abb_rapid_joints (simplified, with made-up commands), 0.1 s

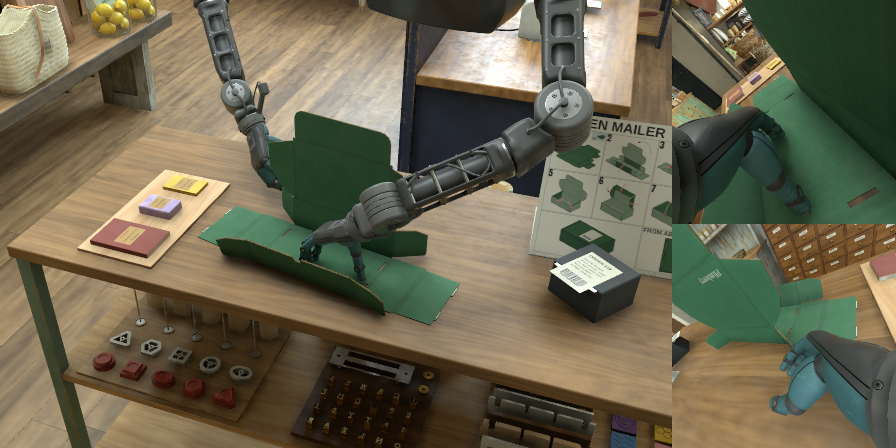R joints 40 75 -99 112 -25 13 148, 286 -193 907, -38 75 -54, 91 22 -34, 42, tips 15 18 124, 21 75 125, 4 75 125, -13 75 122. L joints 50 29 -85 74 97 -42 -61, 480 37 855, -2 -4 -100, -2 100 -4, 96, tips 18 12 123, 21 -99 126, 5 -100 124, -13 -102 122. Torso joints 510. Base. Camera 1488 665 1776, -70 -44 -57, -53 85 1
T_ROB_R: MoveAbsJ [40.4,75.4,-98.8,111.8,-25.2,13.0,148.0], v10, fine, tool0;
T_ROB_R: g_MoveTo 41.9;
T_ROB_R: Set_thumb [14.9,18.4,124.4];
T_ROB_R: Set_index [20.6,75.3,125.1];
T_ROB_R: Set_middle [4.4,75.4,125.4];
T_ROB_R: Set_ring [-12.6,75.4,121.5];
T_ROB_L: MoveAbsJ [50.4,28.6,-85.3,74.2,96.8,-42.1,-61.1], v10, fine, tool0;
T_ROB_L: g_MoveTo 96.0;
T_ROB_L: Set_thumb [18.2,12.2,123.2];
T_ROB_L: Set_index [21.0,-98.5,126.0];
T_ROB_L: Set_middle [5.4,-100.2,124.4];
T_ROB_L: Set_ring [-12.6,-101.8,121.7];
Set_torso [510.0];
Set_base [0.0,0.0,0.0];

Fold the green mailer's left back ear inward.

T_ROB_R: MoveAbsJ [40.5,75.7,-99.0,112.1,-25.3,13.0,148.2], v20, fine, tool0;
T_ROB_R: g_MoveTo 42.1;
T_ROB_R: Set_thumb [15.0,18.2,124.5];
T_ROB_L: MoveAbsJ [49.2,28.4,-85.0,72.6,97.8,-41.8,-63.4], v100, fine, tool0;
T_ROB_L: g_MoveTo 79.6;
T_ROB_L: Set_thumb [15.2,-5.9,127.2];
T_ROB_L: Set_index [20.3,-92.4,127.5];
T_ROB_L: Set_middle [4.4,-96.7,125.4];
T_ROB_L: Set_ring [-12.5,-101.2,121.6];
Set_torso [508.9];
Set_base [0.1,0.1,0.0];
